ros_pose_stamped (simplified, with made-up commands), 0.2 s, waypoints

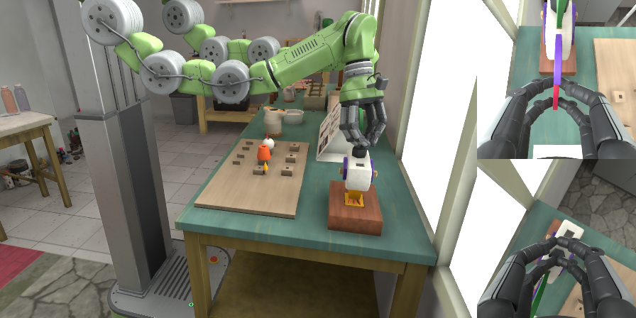R 689 -172 208, 17 -29 -94, -86 -51 0, 0, tips 19 -5 146, 18 8 146, -18 7 146, -18 -6 146. L 684 3 154, 0 -57 -82, -100 0 -1, 1, tips 19 8 146, 18 -9 146, -18 -10 146, -18 7 146. Base. Camera 611 -918 490, -27 87 -41, 96 28 -4
right_pose: {position: {x: 0.6892, y: -0.1716, z: 0.2076}, orientation: {x: 0.856, y: -0.486, z: 0.151, w: 0.086}}
right_gripper: {position: 0.0000}
right_thumb: {thumb_x: 0.0187, thumb_y: -0.0050, thumb_z: 0.1459}
right_index: {index_x: 0.0184, index_y: 0.0076, index_z: 0.1461}
right_middle: {middle_x: -0.0184, middle_y: 0.0070, middle_z: 0.1456}
right_ring: {ring_x: -0.0184, ring_y: -0.0055, ring_z: 0.1457}
left_pose: {position: {x: 0.6838, y: 0.0032, z: 0.1538}, orientation: {x: 0.675, y: -0.676, z: 0.212, w: 0.208}}
left_gripper: {position: 0.0009}
left_thumb: {thumb_x: 0.0186, thumb_y: 0.0077, thumb_z: 0.1455}
left_index: {index_x: 0.0184, index_y: -0.0091, index_z: 0.1459}
left_middle: {middle_x: -0.0184, middle_y: -0.0096, middle_z: 0.1458}
left_ring: {ring_x: -0.0184, ring_y: 0.0072, ring_z: 0.1463}
base: {forward: 0.0000, left: 0.0000, turn_left: 0.000}

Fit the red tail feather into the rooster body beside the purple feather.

right_pose: {position: {x: 0.6884, y: -0.1724, z: 0.1999}, orientation: {x: 0.856, y: -0.487, z: 0.150, w: 0.087}}
right_thumb: {thumb_x: 0.0187, thumb_y: -0.0030, thumb_z: 0.1449}
right_index: {index_x: 0.0184, index_y: 0.0030, index_z: 0.1445}
right_middle: {middle_x: -0.0184, middle_y: 0.0040, middle_z: 0.1446}
right_ring: {ring_x: -0.0184, ring_y: -0.0025, ring_z: 0.1447}
left_pose: {position: {x: 0.6852, y: -0.0047, z: 0.1510}, orientation: {x: 0.674, y: -0.677, z: 0.212, w: 0.206}}
left_gripper: {position: 0.0000}
left_thumb: {thumb_x: 0.0185, thumb_y: -0.0240, thumb_z: 0.1238}
left_index: {index_x: 0.0184, index_y: 0.0359, index_z: 0.1089}
left_middle: {middle_x: -0.0184, middle_y: 0.0357, middle_z: 0.1095}
left_ring: {ring_x: -0.0184, ring_y: -0.0378, ring_z: 0.1094}
base: {forward: -0.0001, left: -0.0001, turn_left: 0.000}
